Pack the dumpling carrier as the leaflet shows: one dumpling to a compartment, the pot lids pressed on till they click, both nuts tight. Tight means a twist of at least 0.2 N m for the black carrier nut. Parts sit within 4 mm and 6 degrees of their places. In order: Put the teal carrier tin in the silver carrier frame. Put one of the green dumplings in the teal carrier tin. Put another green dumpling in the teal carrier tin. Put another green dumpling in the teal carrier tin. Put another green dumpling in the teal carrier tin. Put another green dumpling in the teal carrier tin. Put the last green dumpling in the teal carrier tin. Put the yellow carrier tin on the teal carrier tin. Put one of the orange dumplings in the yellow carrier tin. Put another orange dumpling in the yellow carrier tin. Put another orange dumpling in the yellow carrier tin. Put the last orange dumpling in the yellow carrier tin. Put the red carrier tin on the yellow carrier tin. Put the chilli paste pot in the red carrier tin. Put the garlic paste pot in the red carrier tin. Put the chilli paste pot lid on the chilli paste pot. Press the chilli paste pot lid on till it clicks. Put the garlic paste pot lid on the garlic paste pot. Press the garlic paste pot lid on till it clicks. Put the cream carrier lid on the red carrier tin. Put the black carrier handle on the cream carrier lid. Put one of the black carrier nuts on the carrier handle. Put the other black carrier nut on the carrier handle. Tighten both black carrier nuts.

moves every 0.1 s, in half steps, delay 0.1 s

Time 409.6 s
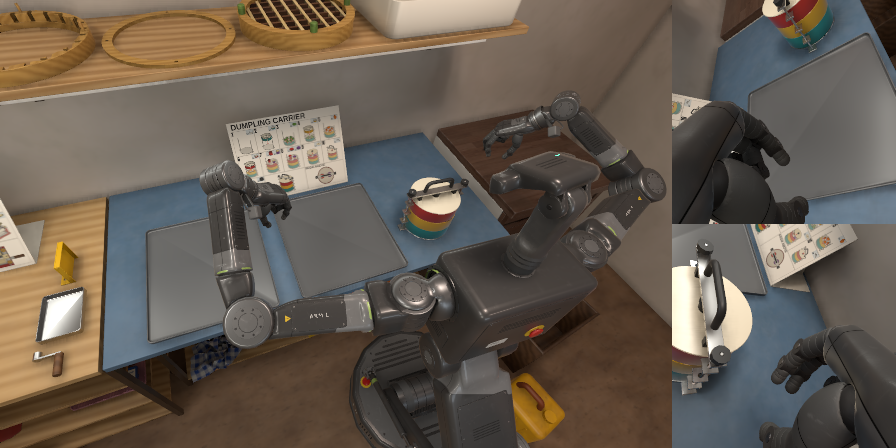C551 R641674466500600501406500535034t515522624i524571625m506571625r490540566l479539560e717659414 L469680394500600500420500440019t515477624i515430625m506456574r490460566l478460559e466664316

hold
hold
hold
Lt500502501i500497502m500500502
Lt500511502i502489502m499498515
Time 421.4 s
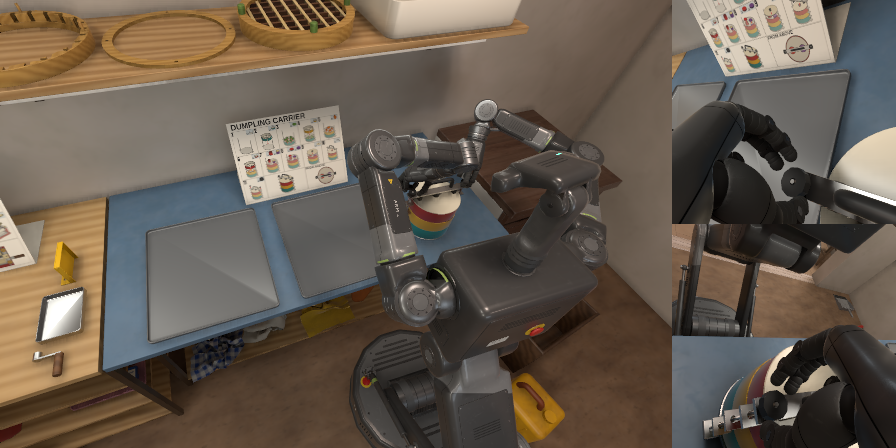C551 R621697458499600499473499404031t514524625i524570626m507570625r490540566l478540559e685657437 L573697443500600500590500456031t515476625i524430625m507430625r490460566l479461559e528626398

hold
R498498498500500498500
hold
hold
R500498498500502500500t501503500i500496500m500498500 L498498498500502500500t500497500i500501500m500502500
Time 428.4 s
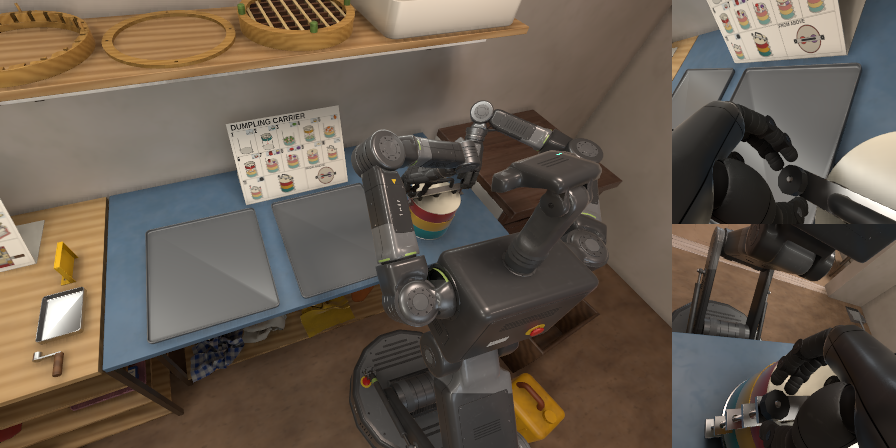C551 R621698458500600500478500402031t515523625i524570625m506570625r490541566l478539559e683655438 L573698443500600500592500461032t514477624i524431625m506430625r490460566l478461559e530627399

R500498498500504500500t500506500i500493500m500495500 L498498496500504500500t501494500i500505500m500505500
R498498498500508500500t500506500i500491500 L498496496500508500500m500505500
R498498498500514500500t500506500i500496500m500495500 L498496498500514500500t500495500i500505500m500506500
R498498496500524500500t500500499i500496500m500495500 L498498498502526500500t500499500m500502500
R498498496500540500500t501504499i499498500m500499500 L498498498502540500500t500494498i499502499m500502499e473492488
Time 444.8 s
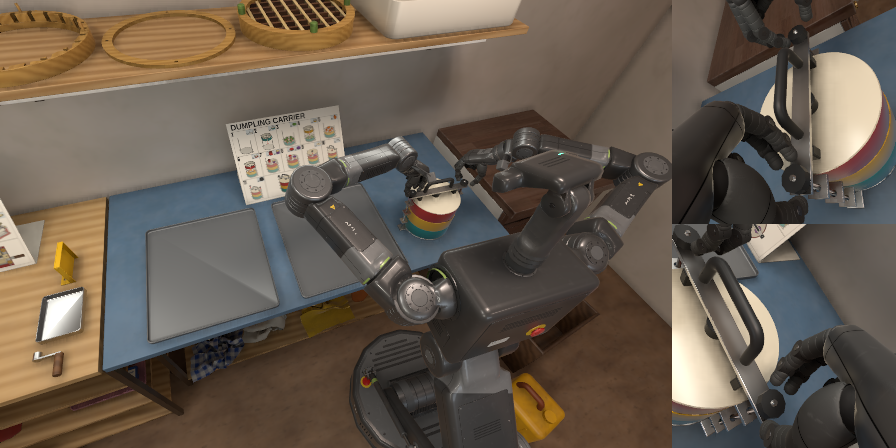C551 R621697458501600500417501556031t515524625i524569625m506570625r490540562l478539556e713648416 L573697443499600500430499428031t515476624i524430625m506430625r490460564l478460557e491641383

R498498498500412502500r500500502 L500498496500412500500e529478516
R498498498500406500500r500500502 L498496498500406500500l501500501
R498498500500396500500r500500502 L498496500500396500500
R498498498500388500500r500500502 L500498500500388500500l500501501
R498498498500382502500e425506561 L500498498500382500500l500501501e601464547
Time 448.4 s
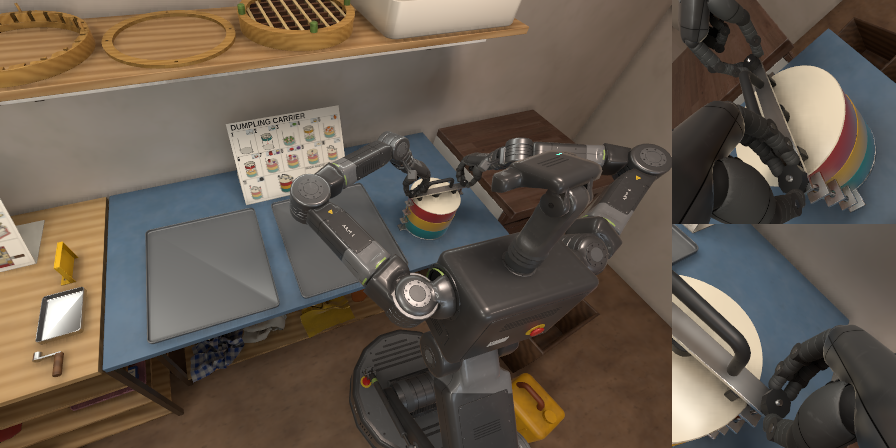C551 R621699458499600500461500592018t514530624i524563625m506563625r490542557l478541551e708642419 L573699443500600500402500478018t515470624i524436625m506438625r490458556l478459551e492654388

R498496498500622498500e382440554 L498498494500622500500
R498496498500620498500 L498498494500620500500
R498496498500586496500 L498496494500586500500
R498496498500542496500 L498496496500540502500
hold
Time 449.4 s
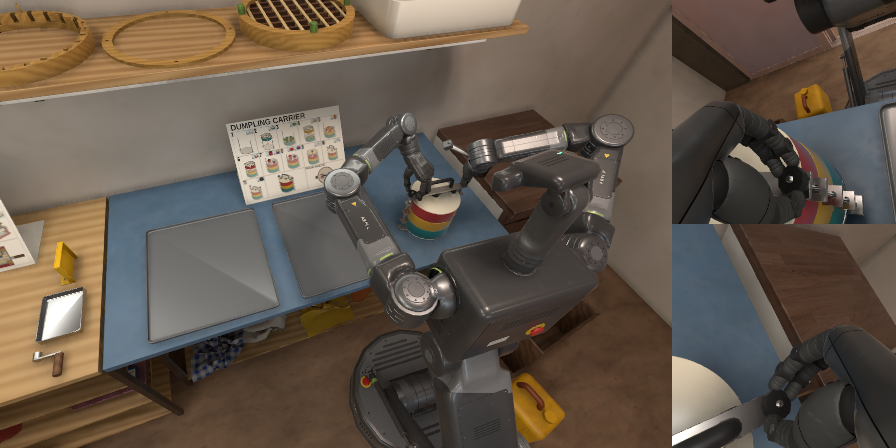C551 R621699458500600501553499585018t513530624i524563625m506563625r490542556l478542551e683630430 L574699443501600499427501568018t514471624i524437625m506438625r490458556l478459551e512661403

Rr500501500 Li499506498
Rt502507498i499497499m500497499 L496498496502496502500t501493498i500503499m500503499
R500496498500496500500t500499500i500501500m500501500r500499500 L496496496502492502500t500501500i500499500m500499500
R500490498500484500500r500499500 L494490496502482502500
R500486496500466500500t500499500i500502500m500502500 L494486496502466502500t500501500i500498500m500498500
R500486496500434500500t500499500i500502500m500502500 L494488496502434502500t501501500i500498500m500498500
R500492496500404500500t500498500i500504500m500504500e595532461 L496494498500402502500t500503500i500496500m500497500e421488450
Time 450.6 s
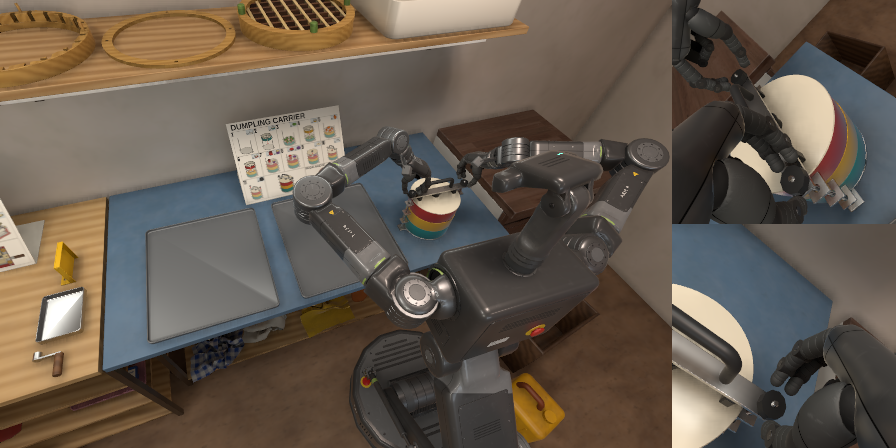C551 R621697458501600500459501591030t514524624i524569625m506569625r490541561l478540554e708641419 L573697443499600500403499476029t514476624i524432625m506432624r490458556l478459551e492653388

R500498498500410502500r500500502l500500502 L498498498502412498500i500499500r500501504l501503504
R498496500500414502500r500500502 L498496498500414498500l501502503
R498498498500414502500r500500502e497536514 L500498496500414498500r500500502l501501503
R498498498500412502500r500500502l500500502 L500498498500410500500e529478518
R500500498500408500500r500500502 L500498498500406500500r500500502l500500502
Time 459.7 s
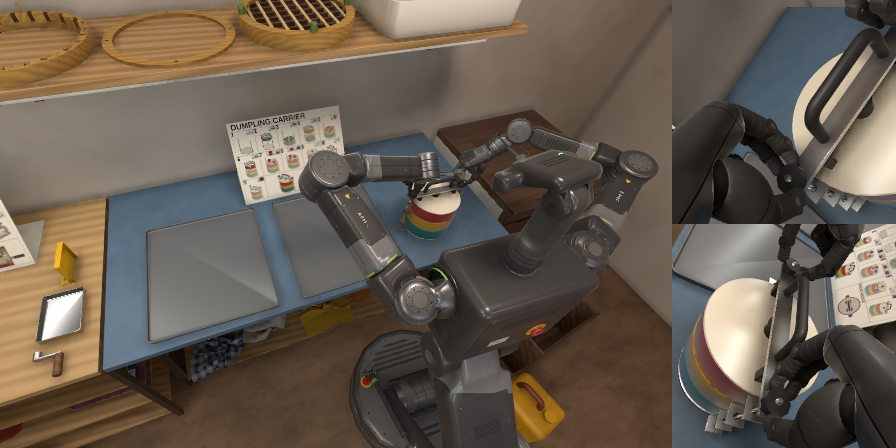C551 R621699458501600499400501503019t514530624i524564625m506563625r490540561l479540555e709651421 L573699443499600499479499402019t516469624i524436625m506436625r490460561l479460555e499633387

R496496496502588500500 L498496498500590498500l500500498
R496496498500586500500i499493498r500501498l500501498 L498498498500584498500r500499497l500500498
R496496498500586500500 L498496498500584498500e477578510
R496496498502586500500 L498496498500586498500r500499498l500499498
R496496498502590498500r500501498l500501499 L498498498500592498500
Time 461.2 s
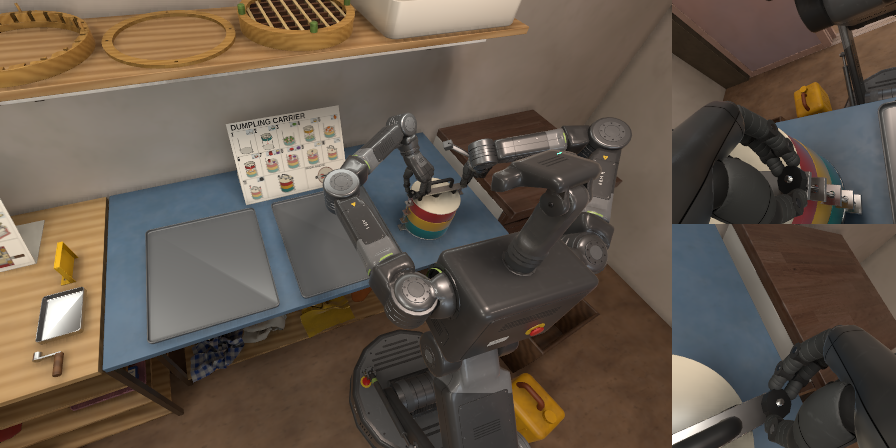C551 R621699458500600500554500584019t513530624i524563625m506564625r490543556l478542551e684633431 L573699443500600500426500567019t516470624i524437625m506437625r490458556l478458551e512661402

Rt506516496m500493498
R498496498502498500500t504509498i499497499m500496499 Lt499491498i499504499m500504499
Rt501502500i500499500m500499500 Lt500498500i500501500m500501500
R500494498500492500500t500499500i500501500m500501500 L496496496500492500500t500501500i500499500m500499500
R500488498500480500500t500499500i500502500m500502500 L496490496500480500500t500501500i500499500m500498500e483490491
R500486498500458500500t500499500i500502500 L494486496500458500500t500501500i500498500m500498500e461488479
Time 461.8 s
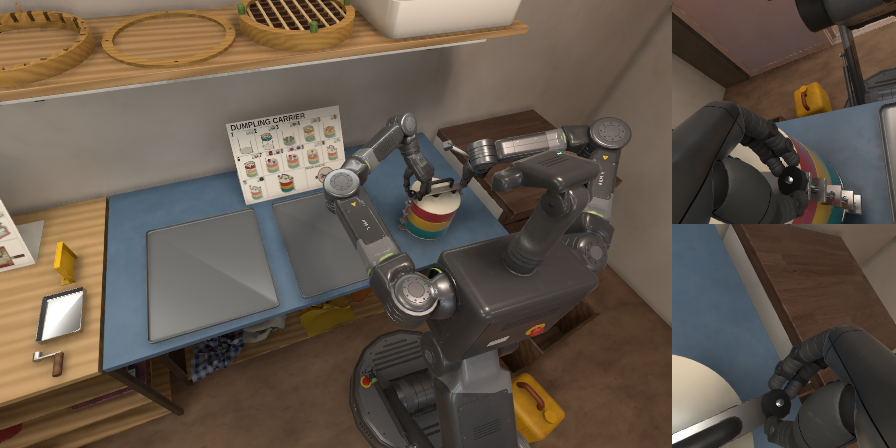C551 R621699458500600500552500585021t512528624i524564625m506565625r490543556l478542551e684633431 L573699443500600500425500566021t516472625i524436626m506437625r490458556l478458551e512661402

R500488498500424500500t500498500i500503500m500503500 L496488496502424500500t500502500i500497500m500498500e435486461
R500494498500398500500 L496496498502396500500t500504500i500495500m500496500r500501502l500501502e416490446
R500496498500384500500t501497500i500502500m500502500r500499502l500499502 L498496498500384500500t499503500r500501504l500501503
R500498496500384502500t502498500i500502500r501496504l500499504e594554447 L500498498500384498500l501503504e432464441
R500498498502392502500m500501500r500499505l500499503 L500496498502390498500m500499500r500501506l501501505e450438444
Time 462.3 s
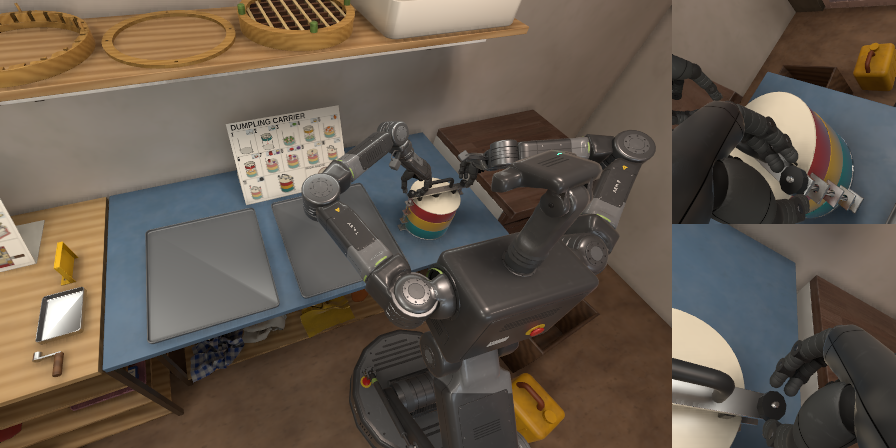C551 R621697458501600499490501600028t513525625i524567625m506568625r490543556l478541551e701639424 L573697443499600500400499508030t516476625i524431626m506431625r490459558l478459552e497657393

R500496498502402502500r500499503l501499505 L500498498502400498500
R500498498500406502500t501500500i500501500r500501504 L498498498500408498500r500500504l500500503e491422465
R498496500500410502500l501499504 L500496498502412498500r500500502
R498498500500414502500r500501503l500500502 L500498498502414500500r500500502l500500502
R498498498500414502500r500500502 L500500496500414500500e526460506
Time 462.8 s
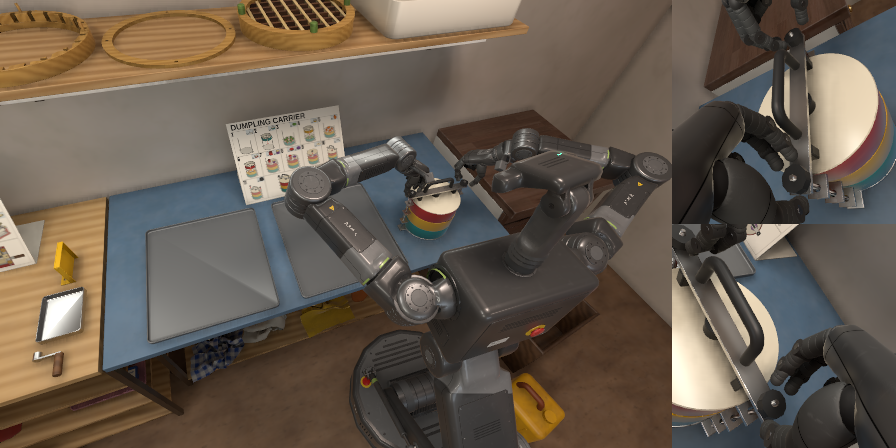C551 R621697458501600500419501558030t515524624i524569625m506569625r490541563l479539558e713648416 L573697443499600500428499431031t515476625i524430626m506431626r490460564l478461558e491640383

R500498498500412502500l500500501 L500498498500412498500l501500501e528490522
R498498498500404500500r500499501 L498496498500402498500
R498498500500394500500r500499501 L498498498500392500500
R496498498500386500500 L500498498500386500500
R498498498500380502500e421506562 L500498498500380502500e605466550
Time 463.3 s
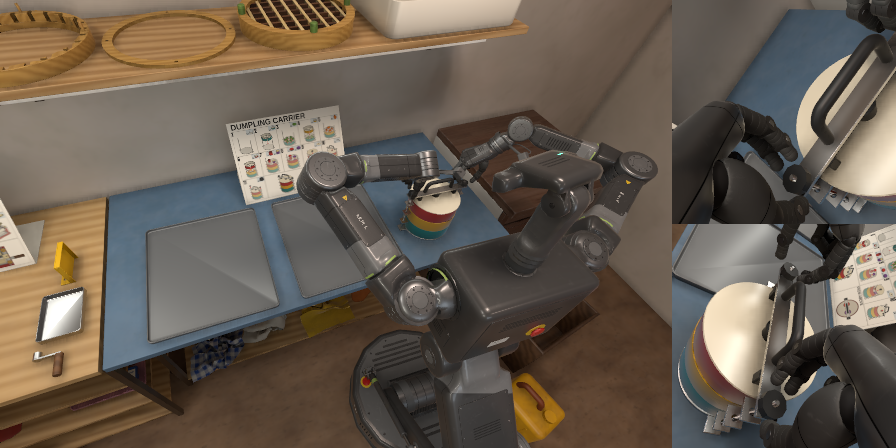C551 R621697458501600500401501485030t515524624i524570625m506569625r490541565l478539560e708652422 L573697443500600499498499400031t515476625i524430626m506431626r490460566l479461559e500633387

R498498496502380500500 L500498498500380502500
R498498496502380500500e404496555 L498496496500380502500e609480540
R496500496500394498500 L498500496500394502500e596488531
R496506498500420498500 L500506496498420502500
R496510498500452498500 L500510496498450500500
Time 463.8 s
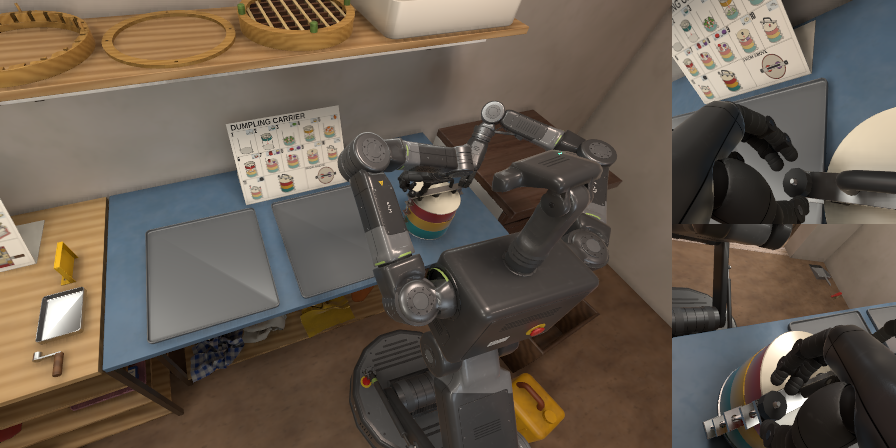C551 R621697458499600500458499409030t515524624i524570625m506569625r490540566l478539560e688653436 L573697443500600501581500442031t515476625i524430626m506431626r490460566l479461559e524627397

L500508496
R498502496502494498500 L500502496500494500500
R500498496
hold
hold
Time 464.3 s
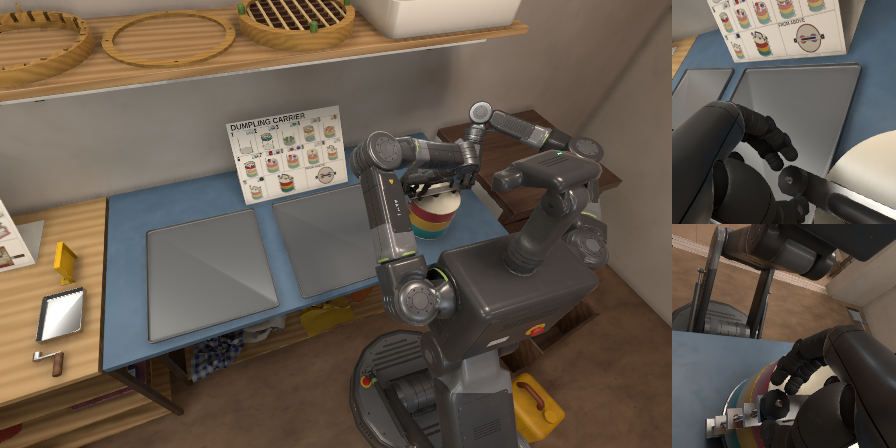C551 R621699458500600500478500402030t515524624i524570625m506569625r490540566l478539560e683653438 L573699443500600500592500462031t515476625i524430626m506431626r490460566l479461559e529629400

hold
R498498498500502500500t500506500i500496500m500495500 L498498498500502500500t500494500i500506500m500505500
R498498498500504500500i500491500 L498498498500504500500
R498498498500508500500t500505500i500496500m500495500 L498498496500508500500t500494500i500506500m500506500
R498496498500514500500t500500499i500496500m500495500 L498498496500514500500t500498500m500503500
R498496496500526500500t501504499i499499500m500499500 L498498498500526500500t500494498i499503499m500502499
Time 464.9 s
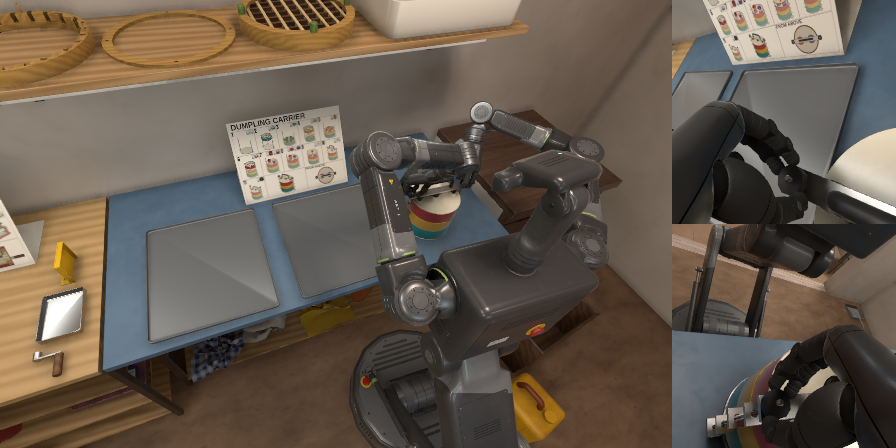C551 R621699458500600500476500403022t515528625i524564625m506565625r490540566l478539560e683654438 L573699443500600500591500459022t515473625i524436626m506436626r490460566l479461559e529629400

R498498496500540500500t501510497i499496499m500497498r500500498l501500498 L498498498500540500500t500488496i499506498m500504498r500500497l500500498
R500498498500570500500t502513497i499496499m500497498r500500497e556498472 L498498498500570498500t501483494i498508497m500505497e447492478
R500498498500598500500r500500497l501500497 L498496498500598498500t500484495r500500497l501500497
R500496496500618500500t504513497i499495499m500495498r500500497e592494445 L498496496502618498500t500484495i499509497m500505498r500500497e401504457
R498496496500620500500t504514496i499494498m500492497r500500497l501500497 L498496496502620500500t499484496l501499498
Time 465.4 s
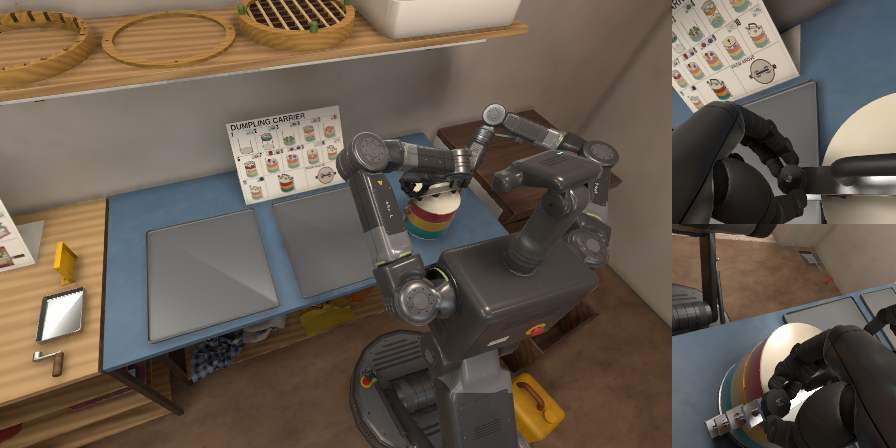C551 R621699458500600500435500424020t513529624i524563625m506565625r490540563l479539558e694654433 L573699443500600499563499423019t517470624i523436625m506438624r490460563l479461557e518628396

R498496498500620500500t505512497i499495498m500493497r500500497 L498496498500618500500t499485496i499510497r500500497l500500498
R498498500502616502500i499496499r500500497l500500498e567486441 L498496498500616500500e407538453
R498496500502606502500m499493498r500501497l500500498 L500496496500606498500r500499497l500500498e433526459
R498496498502596502500t507513497i498496499m499493498l500500498 L500496496500596498500t496486495i499511497l500499498
R498496500500586502500t507514496i498495498l500501498 L500496498500584498500
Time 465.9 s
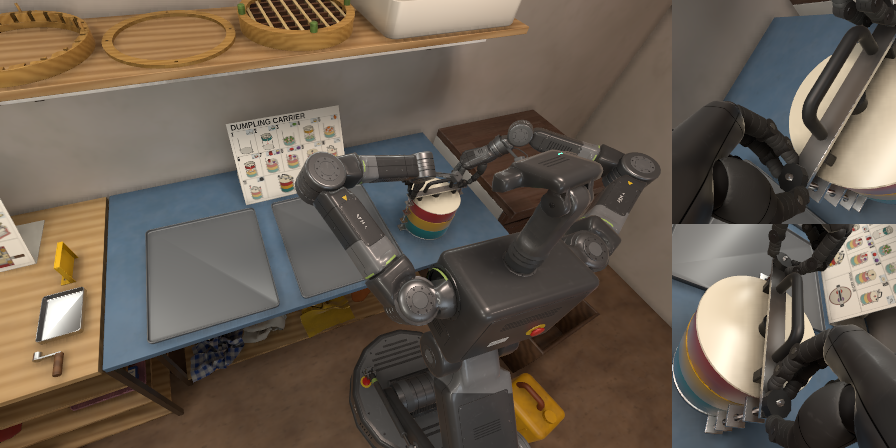C551 R621699458501600500401501511018t512530624i525562625m506564625r490540559l479539554e711651419 L573699443499600500472499404018t520469624i524435626m506438625r490460559l479460554e496634385

R500498498500496500500t508515496m500492497r499501498 L498498498500496500500t493487496r500499498l500499498
Rt509515496i498495498l500501499
Rr500501499l500501499
L498498498r500499499l500499499
hold
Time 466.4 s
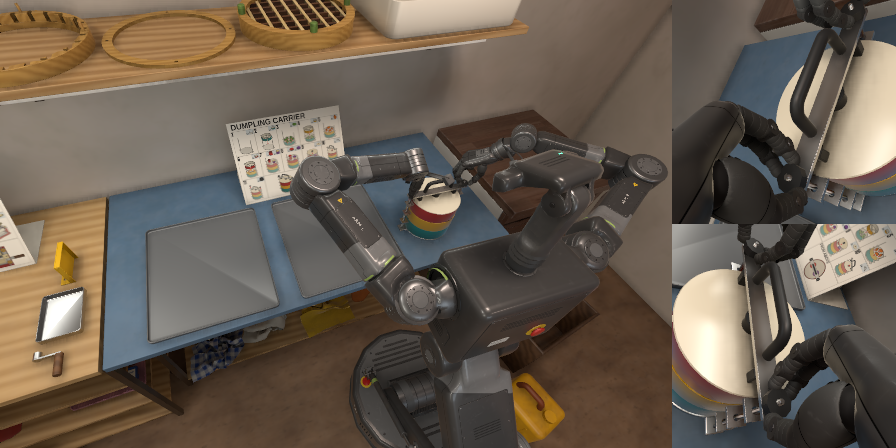C551 R621699458500600500403500524018t515531624i524563625m506564625r490542556l478541552e713651417 L573699443499600500459499409018t517469624i525436625m506438625r490458557l478459551e495635384

Rt504512497i498493498m500493497r500501500l500501500 Lt496487496i498508497
R496498498t502506499i499497499m500497499 L498498498500502500500t498494498i499504499m500502499
R496496498500498500500t501500500i500501500m500501500r500499500l500499500 L498496500500504498500t500501500i500499500m500499500r500501500l500501500
R496492498500488500500t500499500r500499500l500499500 L498492500502514498500t500501500
R498486498500474500500t501499500i500502500m500502500 L496486498502526498500t500501500i500498500m500498500
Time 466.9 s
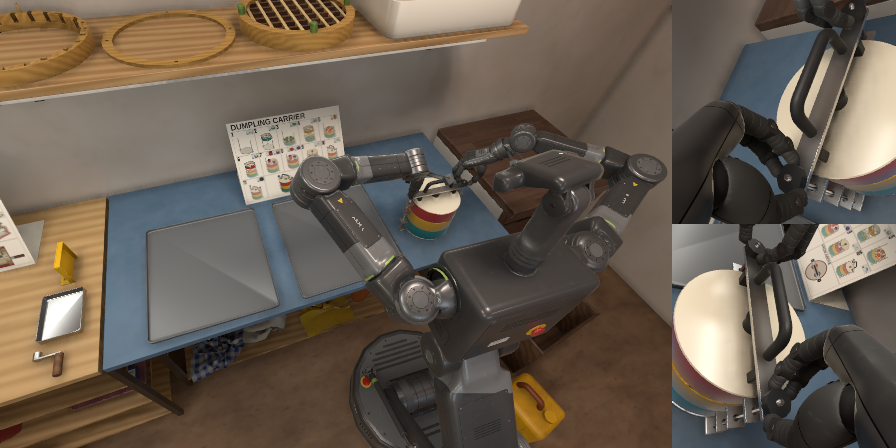C551 R621699458500600500403500524019t514529624i524564625m506564625r490542556l478542551e712650418 L573699443499600500458499409019t517470624i525435626m505437625r490458556l478458551e494635384

R498484498500450500500t501499500i500502500m500502500 L496486496500536500500t499501500i500498500m500498500
R500488498500426500500t500497500i500504500m500504500e468504532 L498490496500540500500t500503500i500496500m500496500
R498496498500410500500r500500502l501500501e453502543 L500496498500540500500t499505500i499496500m500496500r500500503l501502502
R498498500500404500500t500497500r500500504l501500503 L498498498500542500500t499504500i499498500m501496501r500501503l501501505
R498498498500402500500i499501500r500499503l500499503 L498500498500542498500r500501507l501501504
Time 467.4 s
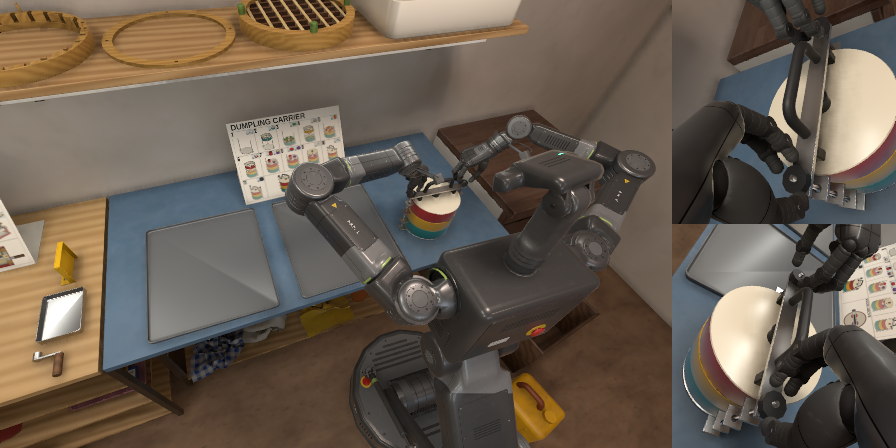C551 R621697458500600500403500477027t515526624i524568625m506569625r490541557l478541552e707651423 L573697443500600500435500424028t517474625i525431626m505433625r490459557l478460551e491639382

R498498498500404500500r500499506l500498505e430502549 L498498498500542498500t499500500
R498498496500402500500t500499500l500499504 L498498496500542500500t499500500r500500503l500500503
R498498496502404498500i500501500r500500504l501500504 L498496498500542500500r500500502l500500503
R498502496502416498500l501500502e431498533 L500504498500542500500r500500502
R498510498500438498500r500500502 L500510498500540500500l500500502
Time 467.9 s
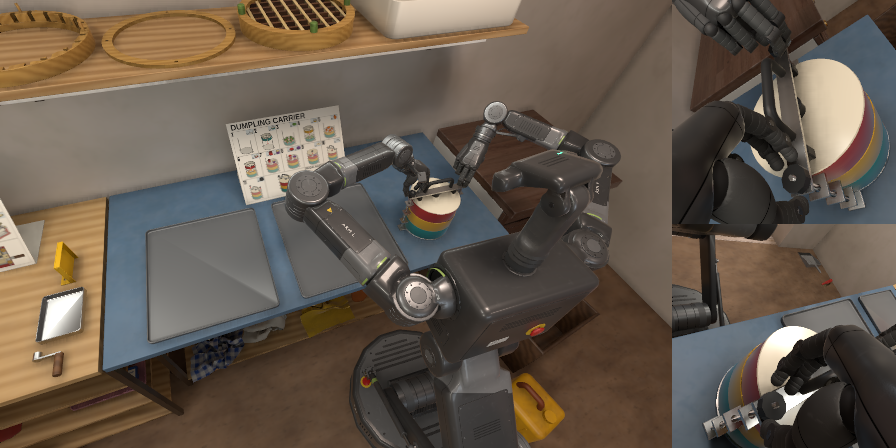C551 R621697458500600500450500413030t515524624i524569625m506569625r491540564l478539558e690652435 L573697443500600500412500452031t515476625i524430626m506430626r491460563l478461557e490647384

R498510498500466498500l500500501 L502510496500530500500r500500502
R498506498500486500500
hold
hold
hold
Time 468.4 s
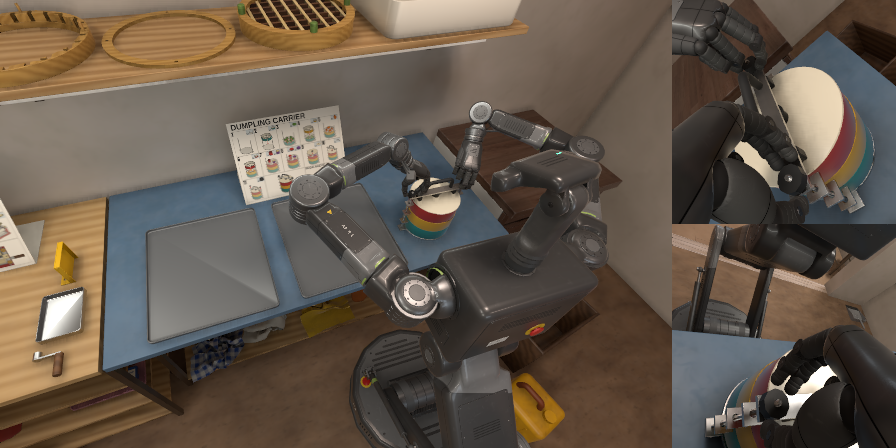C551 R620699458500600500478500403030t515524624i524570625m506569625r491540566l479539560e683653438 L573699443500600500404500470031t515476625i524430626m506431626r491460566l478461559e491652387

R500498498
hold
R502498498 L498500500
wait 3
Rt500504500i500497500m500496500 Lt500496500i500505500m500505500
R498498498500504500500t500505500i500492500m500495500 Lt500494500i500506500m500506500
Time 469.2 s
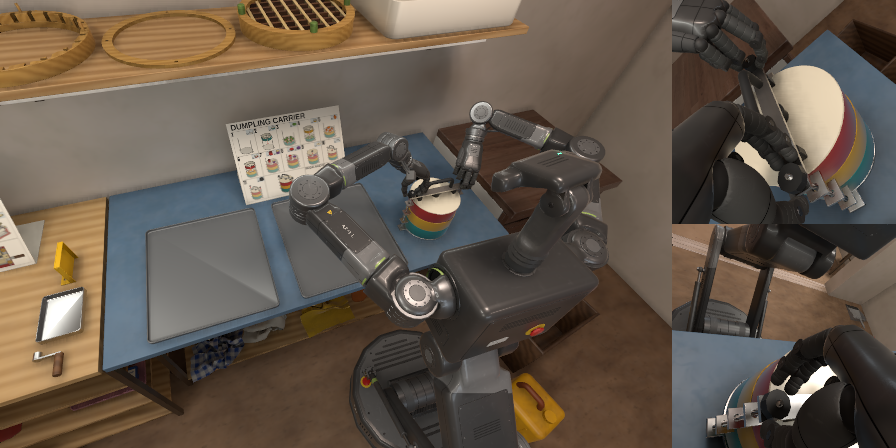C551 R621699458500600500477500403030t515524624i524570625m506569625r491540566l479539560e683653438 L573699443500600500405500470031t515476625i524430626m506430626r491460566l478461559e491653387

R498498498500508500500i500491500m500495500 Li500506500m500506500
R498498498500514500500t500504500i500496500m501495500 Lt500495500i500501500m500501500
R500498498500524500500t501503499i500500499m500499499 Lt500499499i499503499m500502499
R500498498500540500500t501508498i499498499m500498499r499500498l500500499 Lt500494498i499505498m500505498r500500499
R500498498502570500500t502511497i499496499m500496498r499500497l501500497e556498474 Lt501488497i499509498m500508497r500500497l501500497
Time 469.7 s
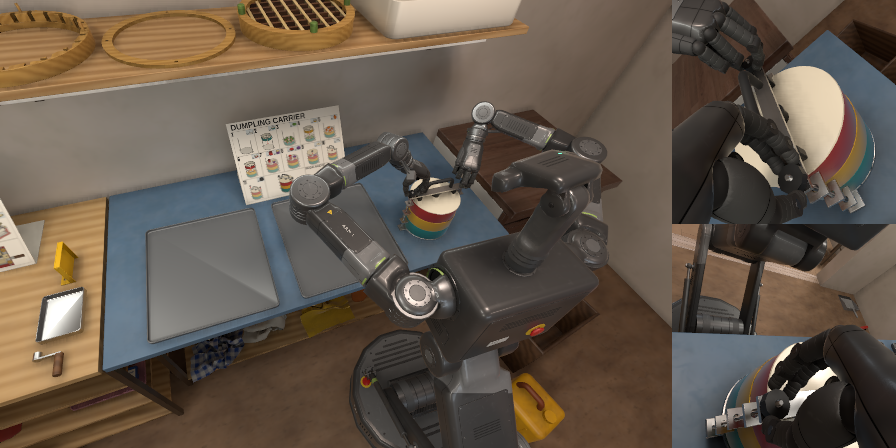C551 R621699458500600500468500405021t514528625i524564625m506564626r491540566l479539560e685653437 L573699443500600500405500470022t515471625i524434626m506435626r490460566l478461559e491653387

R500496498502600498500i499495499 Lt501485495i499510497m499509496e502492500
R500496496500618500500t504511497i499494498m500495498r500500497l501501497 Lt501485496m499508497r500500497
R500496496500622502500t506512497i499493498m499494498r500500497e589496438 Lr500500497l501500498
R500496496500620502500t510513496m499493497l500500498 Ll501499498
R498496496500618500500r500500497l500500498e565480441 Lr499500497l500500498
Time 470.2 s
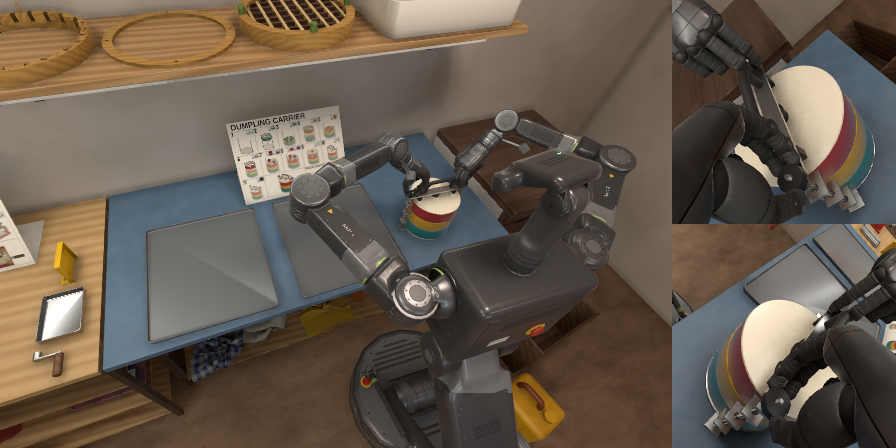C551 R621699458501600500410501456018t509531623i524564625m506564625r490540562l479540556e702652427 L573699443500600500405500470018t515470624i525436625m506437625r491460562l479461556e491652387

R498496496500608502500t511513497i498493498l500500498 Lr499500497l500500498
R498496500502598502500
R498496496502586502500m500495498r500501498l500501498e516480475 Lr500499498l500499498
R496496494500564500500
R496496496500544500500t513512497i497492498m500498500r500501498l500501498
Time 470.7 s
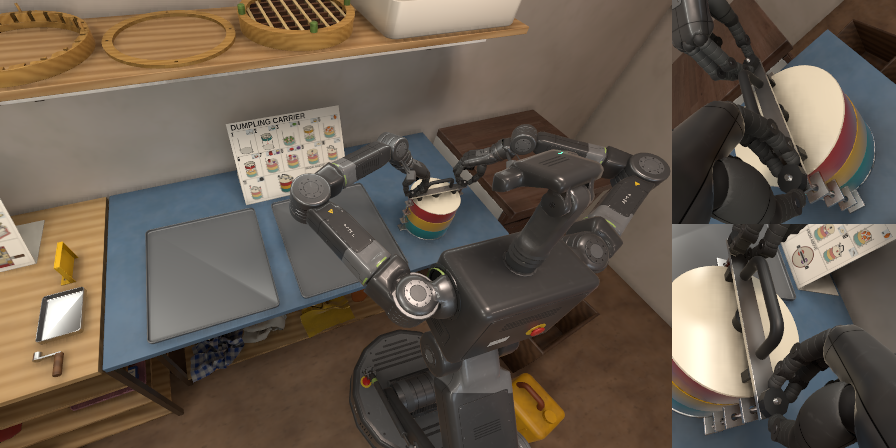C551 R621699459500600499409501541015t509532623i525563625m506561624r490540558l478540553e713648416 L573699443500600500405500470018t515470624i525436625m506437625r490460558l479460553e491652387

R498498498500486500500m500498500r500501499 Lr500499499l500499499
R496498496i498493498l500501499
Rt512513496i499494498m500499499r500502499
Rt509513496 Lr500499499
hold
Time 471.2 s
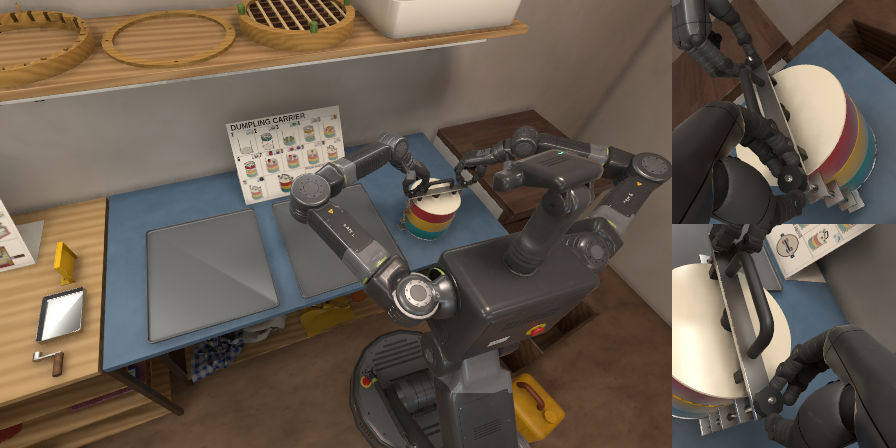C551 R621699459500600500410500544015t513531624i523563625m506558623r490542556l478542551e713648416 L573699443500600500405500470018t515470624i525437625m506437625r490459557l478458551e491652387

R495498492t505508498i500496499
R491496487t501501500i500499500r500499500
R491494485502498498500t500499500i500501500m500501500
R493488487502496498500t502499500i500502500m500502501
R497488490t503499500i500503500m500503501
R496496494500496500500t504499500i500503500m500503500
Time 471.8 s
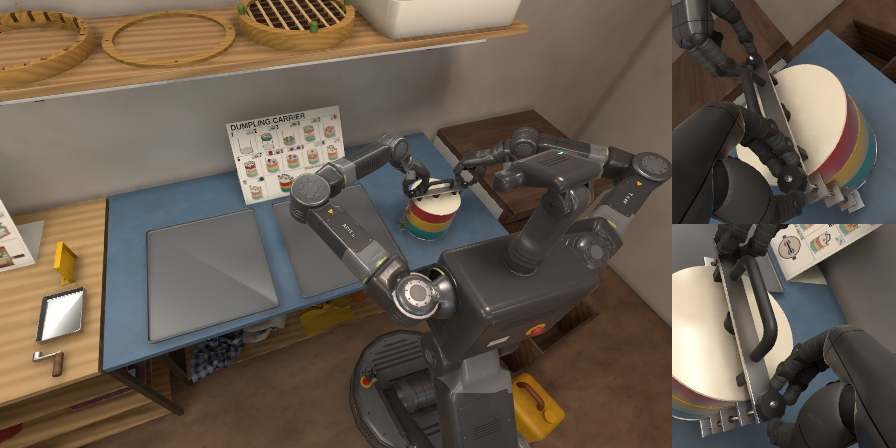C551 R621699457500600500410500543019t510527624i523564625m506558623r490542556l478542551e713648416 L573699443500600500405500470018t515470624i525437625m506437625r490458556l478458551e491652387

R496506496500496500500t504498500i500504500m500507501r500499502l501498502
Rt505498500m500508501r500498506l500499503
Rt505498500m500507502l500499504
Rl500499502
Rt501500500r500500502l501498504
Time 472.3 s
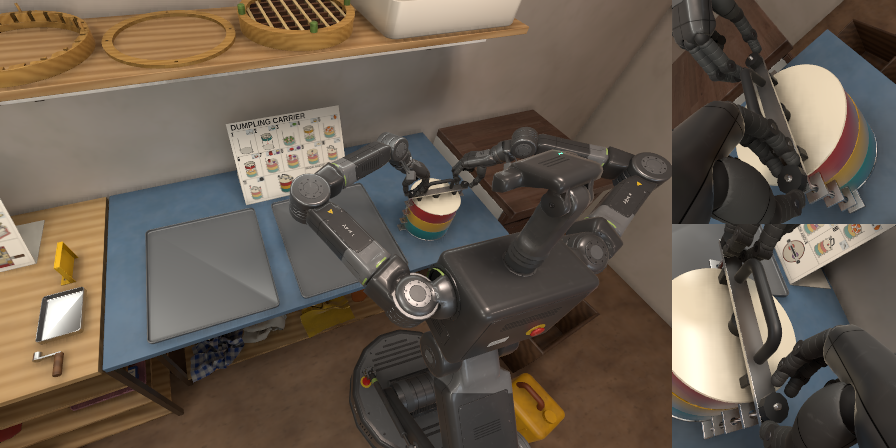C551 R620699457500600500409500541030t515523624i523569625m506568624r490540561l478541554e713648416 L573699443500600500405500470018t515470624i525437625m506437625r490458556l478458551e491652387

Rt499502500i501499500m500499500r500500504l501499505 Lt503483494i498509497r499499500
R500498494t498508500i501494500m500496500 Lt504473489i497514495m500512495
R501498492500502500500t499511500i500491500 L500496496t505468486i497517494m500514493
R499498492500508500500t499499500i500496500m500496500 L502496494t505467485i497518494m500515493
R498498494500514500500i500496500m500496500
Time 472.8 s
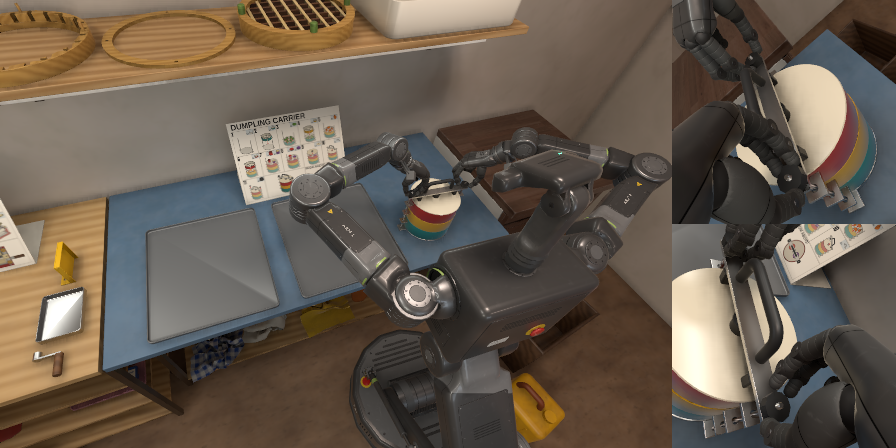C551 R620699456500600500409500542023t515527625i524564625m506566625r490540565l479539559e714648415 L573699443500600500405500470017t515469624i524437625m506438625r490457556l478458551e491652387

R498498496500522500500m500496500 Lt505468486i496517494
R500496496500532500500t501504499i500499500m500499500 Lt504470487i496516494m499513494
R500496496500538500500t502520495i499494497m500494497r500500499l500500498 Lt504472489i497515495m500512495
R500498496500540500500t503532489i498487495m500487494r500500497 Lt504474490i498514495r500500499
R500498498500540500500t504531488i497486494m499484492l501500497e490482505 Lt504475490m500511495
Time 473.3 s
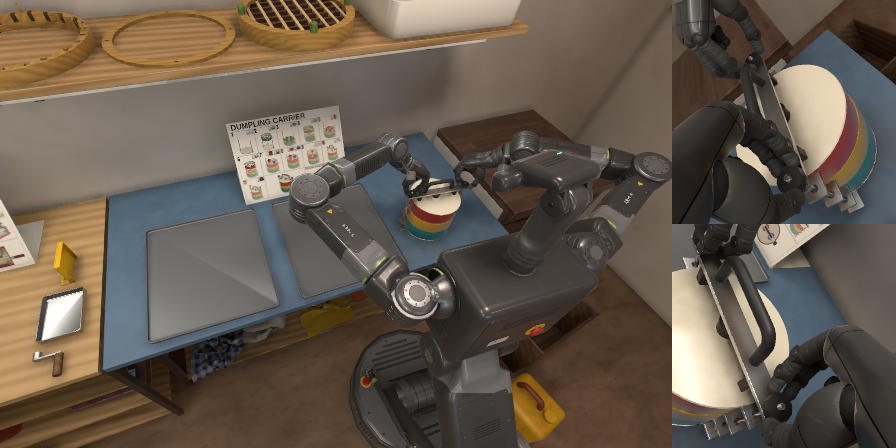C551 R620699456500600500420500560019t515527624i524560625m506564625r490540565l479539559e714647415 L573699443500600500405500470017t514469624i524437625m505438625r489457556l478458551e491651387

R498496498502540500500t506533487i497486495m499483492r500500497 Lt504476491i497513496m500511496
R498496500502540498500t508534486i497485494m499481491r500500497l501501498 Lt504477492i497512496m500510496
R500496500500540498500l500500498 Lm500510496
R500496500500534500500t512532487i497488495m500482492r500500497l500500498
R500496498500524500500t512530488i497490496m500483492l500500498
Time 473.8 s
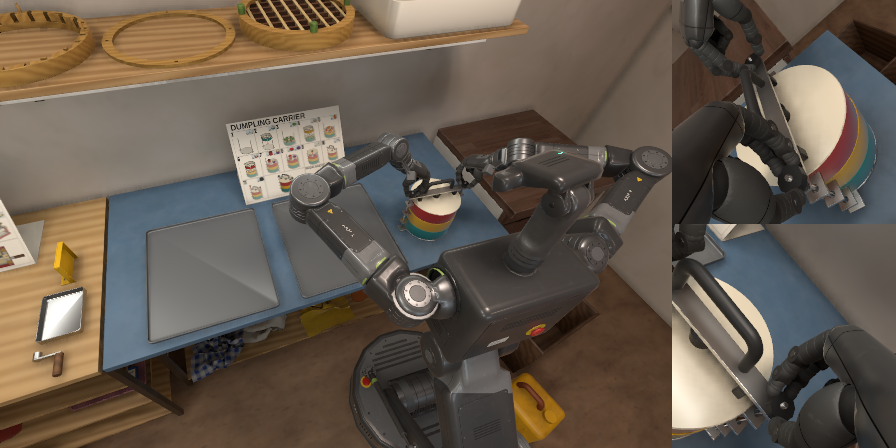C551 R620699456501600500444500583016t509530623i525557624m506564625r490540561l479540555e711643417 L573699443500600500405500470018t515470624i524437626m506437625r490457556l478458551e491651387

R502496498500516500500t512527490i497492497m499484493r500501497l500501498
R502496498500514500500t506523491i498493497m498486493l500501498
R502496498500514500500t506521493m498484493l500501498
R502498500500514498500t505520493i498494498r499501499 Lt503476491i497514495
R502498500500514498500t506520493m500484493r499501499l500501499
